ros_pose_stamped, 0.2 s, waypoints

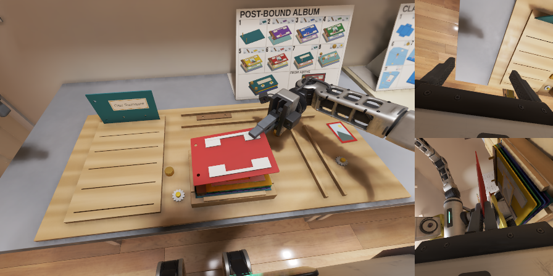R 367 -154 135, -53 84 -12, 1 -14 -99, 5. L 434 435 215, 0 0 -100, -1 -100 0, 110. Base. Head -7 52. Camera 115 -9 463, 61 -8 -79, -12 -99 0
right_pose: {position: {x: 0.3667, y: -0.1542, z: 0.1349}, orientation: {x: -0.726, y: -0.187, z: 0.205, w: 0.629}}
right_gripper: {position: 0.0052}
left_pose: {position: {x: 0.4338, y: 0.4346, z: 0.2150}, orientation: {x: 1.000, y: -0.007, z: -0.002, w: 0.001}}
left_gripper: {position: 0.1100}
base: {forward: 0.0000, left: 0.0000, turn_left: 0.000}
head: {pan: -0.123, tilt: 0.905}

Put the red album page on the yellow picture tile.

right_pose: {position: {x: 0.3674, y: -0.1558, z: 0.1155}, orientation: {x: -0.727, y: -0.186, z: 0.207, w: 0.628}}
right_gripper: {position: 0.0000}
left_pose: {position: {x: 0.4331, y: 0.4342, z: 0.2149}, orientation: {x: 1.000, y: -0.007, z: 0.002, w: 0.008}}
base: {forward: 0.0007, left: 0.0000, turn_left: 0.000}
